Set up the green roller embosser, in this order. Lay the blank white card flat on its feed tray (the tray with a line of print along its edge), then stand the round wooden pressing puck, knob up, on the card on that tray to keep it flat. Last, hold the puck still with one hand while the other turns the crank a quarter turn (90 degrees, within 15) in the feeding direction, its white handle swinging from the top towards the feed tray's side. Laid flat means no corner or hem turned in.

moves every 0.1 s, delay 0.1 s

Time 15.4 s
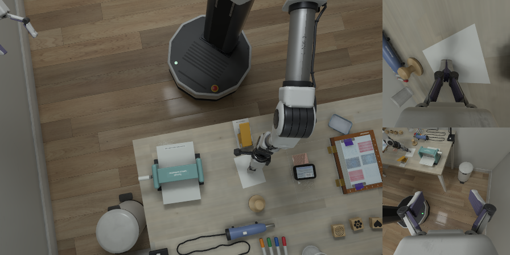C584 R370701331542562434413507452096e390620414 L562808234489586451519550584000e568684274

L461502493500493500500
L468502497500493500500
L475502500500493500500
L481502505500493500500
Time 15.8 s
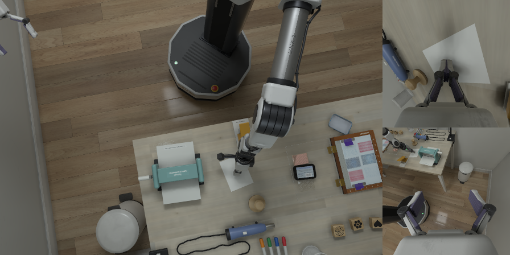C584 R370701331542562434413507452096e390620414 L548808231494586450511551585000e554685276

L484502508501494501500
L485502515501495501500
L484502522500495500500
L482503531500496500500
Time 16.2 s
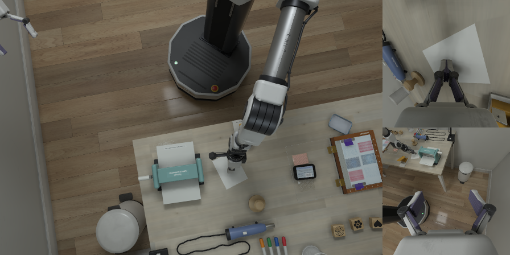C584 R370701331542562434413507452096e390620415 L541808235498586449504551586000e546685278

L481503536501496500500
L480503539501495500500
L479503540501494500500
L479503538501492500500
